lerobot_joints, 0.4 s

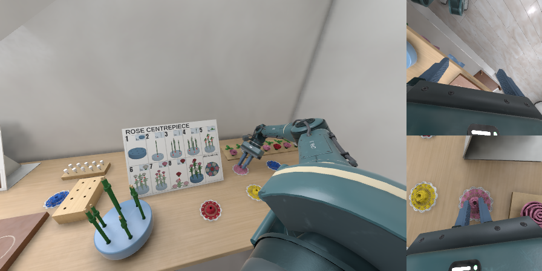R joints 85 77 -124 46 -30 82 -128, 358 -586 29, 11 57 -81, 99 -17 1, 20. L joints 129 78 -112 124 -75 99 -134, 337 333 235, 0 0 -100, 0 100 0, 110. Torso joints 370. Base. Head -43 30. Camera 94 -59 524, 64 -59 -49, -68 -73 0
{"right_j1.pos": 84.9, "right_j2.pos": 77.2, "right_j3.pos": -123.6, "right_j4.pos": 46.2, "right_j5.pos": -30.4, "right_j6.pos": 82.0, "right_j7.pos": -128.0, "right_grip.pos": 18, "left_j1.pos": 128.6, "left_j2.pos": 78.4, "left_j3.pos": -111.6, "left_j4.pos": 124.2, "left_j5.pos": -74.6, "left_j6.pos": 99.2, "left_j7.pos": -134.3, "left_grip.pos": 100, "t1.pos": 370.1, "forward.pos": 0.0, "left.pos": 0.0, "turn_left.pos": 0.0, "pan.pos": -42.8, "tilt.pos": 29.8}

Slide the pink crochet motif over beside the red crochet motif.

{"right_j1.pos": 87.8, "right_j2.pos": 82.8, "right_j3.pos": -123.1, "right_j4.pos": 60.0, "right_j5.pos": -36.3, "right_j6.pos": 75.1, "right_j7.pos": -121.9, "right_grip.pos": 18, "left_j1.pos": 128.6, "left_j2.pos": 77.9, "left_j3.pos": -111.6, "left_j4.pos": 123.9, "left_j5.pos": -74.4, "left_j6.pos": 99.3, "left_j7.pos": -134.1, "left_grip.pos": 100, "t1.pos": 368.8, "forward.pos": 0.1, "left.pos": -0.2, "turn_left.pos": 0.0, "pan.pos": -42.7, "tilt.pos": 29.8}
